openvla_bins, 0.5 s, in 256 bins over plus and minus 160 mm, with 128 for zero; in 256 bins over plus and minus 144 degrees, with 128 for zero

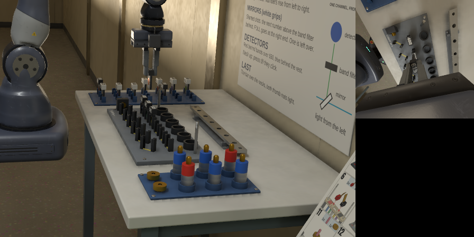R -80 -137 1607, -6 95 30, 96 -3 27, 15. Base. Camera 505, 6 -95 -29

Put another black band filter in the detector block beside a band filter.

149 169 53 128 128 128 0 128 128 128
